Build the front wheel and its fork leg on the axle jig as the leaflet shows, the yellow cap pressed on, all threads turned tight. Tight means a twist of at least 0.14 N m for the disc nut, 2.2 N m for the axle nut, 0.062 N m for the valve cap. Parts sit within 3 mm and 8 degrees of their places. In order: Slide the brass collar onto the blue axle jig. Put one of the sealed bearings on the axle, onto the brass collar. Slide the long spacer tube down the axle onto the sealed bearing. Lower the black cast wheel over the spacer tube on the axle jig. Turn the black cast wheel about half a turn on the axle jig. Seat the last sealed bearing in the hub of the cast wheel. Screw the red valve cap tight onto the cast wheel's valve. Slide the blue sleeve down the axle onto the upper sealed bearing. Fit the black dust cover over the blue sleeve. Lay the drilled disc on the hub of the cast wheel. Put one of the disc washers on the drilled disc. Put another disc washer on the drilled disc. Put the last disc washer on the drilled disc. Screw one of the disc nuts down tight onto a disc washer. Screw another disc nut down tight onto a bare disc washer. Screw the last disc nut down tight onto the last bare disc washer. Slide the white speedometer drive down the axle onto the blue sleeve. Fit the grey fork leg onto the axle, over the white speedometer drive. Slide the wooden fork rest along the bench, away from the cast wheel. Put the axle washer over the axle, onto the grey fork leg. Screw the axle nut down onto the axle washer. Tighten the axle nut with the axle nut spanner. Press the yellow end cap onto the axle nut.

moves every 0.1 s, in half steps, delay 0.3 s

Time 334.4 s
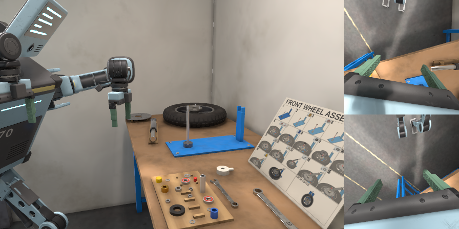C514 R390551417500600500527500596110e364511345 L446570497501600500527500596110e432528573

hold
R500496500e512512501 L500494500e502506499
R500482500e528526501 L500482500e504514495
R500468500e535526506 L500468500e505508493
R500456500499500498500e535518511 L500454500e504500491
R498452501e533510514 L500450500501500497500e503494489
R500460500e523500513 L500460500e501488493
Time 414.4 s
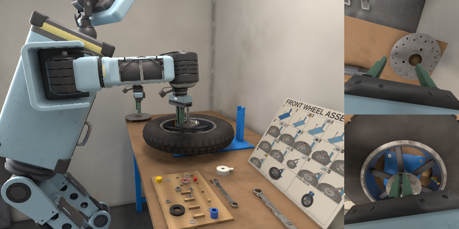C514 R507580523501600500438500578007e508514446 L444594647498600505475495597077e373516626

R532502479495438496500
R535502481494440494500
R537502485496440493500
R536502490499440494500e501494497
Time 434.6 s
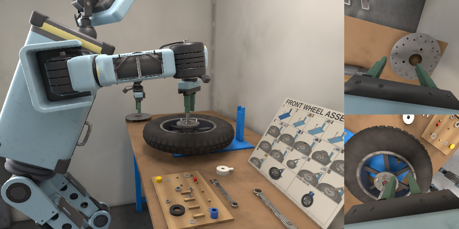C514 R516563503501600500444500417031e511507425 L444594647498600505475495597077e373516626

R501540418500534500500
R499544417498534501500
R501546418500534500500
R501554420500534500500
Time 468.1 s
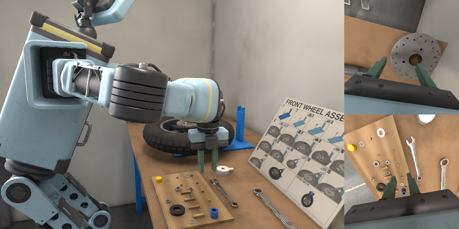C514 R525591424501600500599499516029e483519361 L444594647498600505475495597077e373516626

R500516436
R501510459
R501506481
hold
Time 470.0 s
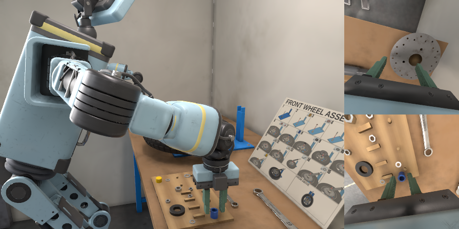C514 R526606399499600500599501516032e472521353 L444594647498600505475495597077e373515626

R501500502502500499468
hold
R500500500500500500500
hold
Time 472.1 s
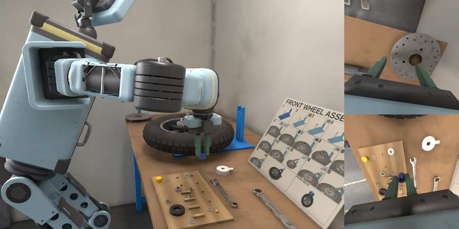C514 R523583446500600500595500531019e494517372 L444594647498600505475494597077e373516626

R494462599502490499500e537478582
R494460599500492500500e532480585
R494460599500492500500e527478592
R494460599502490499500
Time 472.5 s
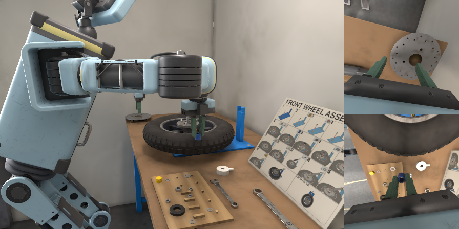C514 R521574468500600500592500538019e504514389 L444594647498600505475494597077e373516626

R493462597500490500500
R493460597500490500500
R494460599502490499500
R494462599502490499500
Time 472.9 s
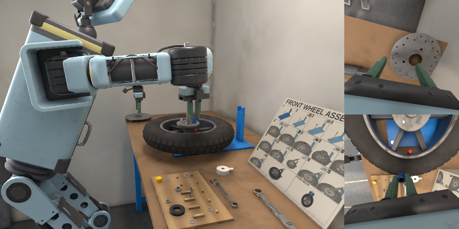C514 R519565489500600499589500545019e510509410 L444594647498600505475494597077e373515626

R493462597500492500500e488476597
R494462594500492500500e482476598
R494464587502492499500e478480591
R495474564502494499500
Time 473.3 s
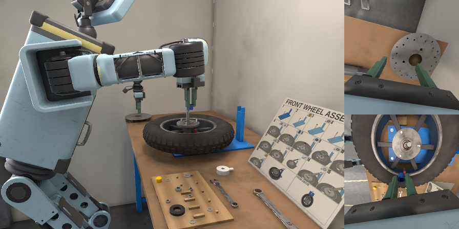C514 R517556511500600499586500551019e510506431 L444594647498600505475494597077e373515626

R498482539502496499500
R500494518
R500498504
R500500500
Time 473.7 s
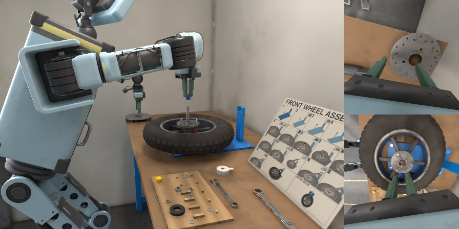C514 R516549528500600500583500556019e506502450 L444594647498600505475495597077e373516626

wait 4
R500508500
R500518500
R500530500497498499500
R500538500
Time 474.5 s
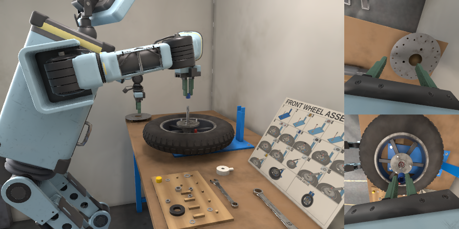C514 R516549529500600500583500556019e505501453 L444594647498600505475495597077e373516626

R498534501
R498526501
R500528500
R500536500
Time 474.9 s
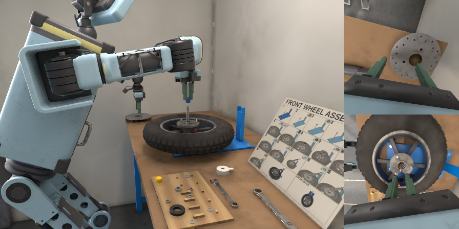C514 R516555529501600499582500557019e505505453 L444594647498600505475495597077e373516626

R499548498e503522501
R500556500e502522499
R500554500
R500548500
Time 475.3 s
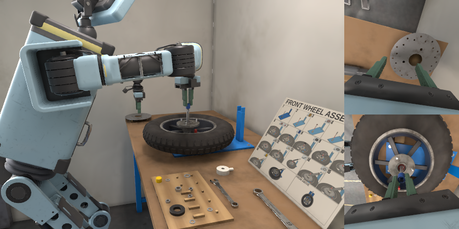C514 R516562529501600499582500557019e506509453 L444594647498600505475495597077e373516626

R500534500
R500524500
R500518500
R500516500
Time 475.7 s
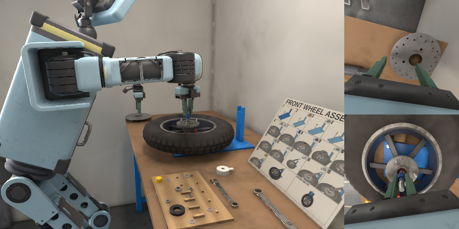C514 R516573529501600499582500557019e506514453 L444594647498600505475495597077e373516626

R500512500
R500508500
hold
hold
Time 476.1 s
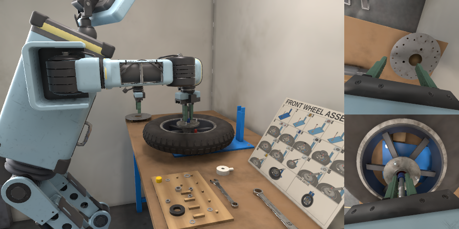C514 R516578529501600499582500557019e506517453 L444594647498600505475495597077e373516626

R500506500498500501510
R500506500500500500509
hold
hold
hold
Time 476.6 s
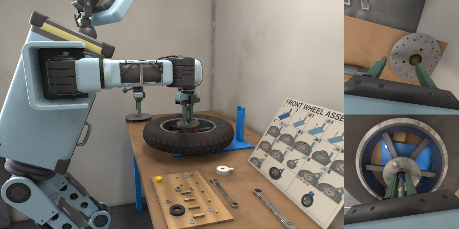C514 R516578529500600499582500557020e506517453 L444594647498600505475494597077e373516626

hold
R500486500
R500468500
R500446500
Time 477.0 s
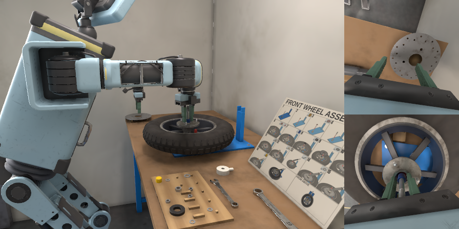C514 R516579529501600499582500557028e506517453 L444594647498600505475495597077e373516626

R499428498e500460500
R499422494e500454496
R498428483500500500504e502458483
R495450457498498501500e510470454
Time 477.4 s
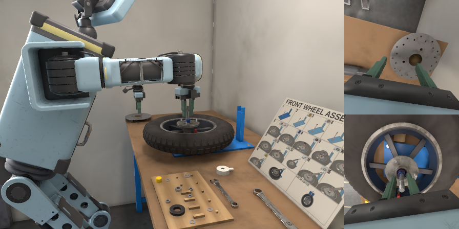C514 R516570529501600499582500557028e506514453 L444594647498600505475495597077e373516626

R493474431501496502506
R490502413501494502500
R488522402500494500500
R488536400498494501500
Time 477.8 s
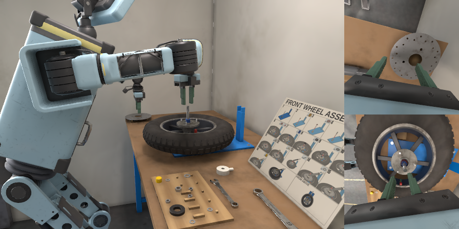C514 R515557522501600499582500558035e507505448 L444594647498600505475495597077e373515626

R486540401498494501504e503514403
R486542401500494500500
R488540400500494500500
R488540402498494501500
